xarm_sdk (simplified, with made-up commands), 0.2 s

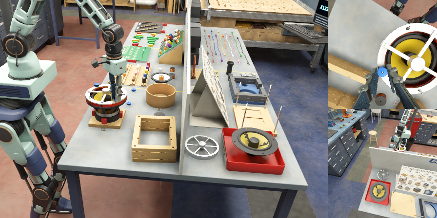R 459 -55 171, 0 1 -100, -73 69 0, 23. Base. Camera 757 -1196 831, -6 85 -53, 99 10 4
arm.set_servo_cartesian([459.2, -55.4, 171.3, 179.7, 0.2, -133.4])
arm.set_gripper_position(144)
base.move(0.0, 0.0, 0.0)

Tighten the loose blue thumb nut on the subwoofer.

arm.set_servo_cartesian([461.3, -54.7, 172.3, 179.3, 0.6, -163.3])
arm.set_gripper_position(115)
base.move(0.0, -0.1, 0.0)
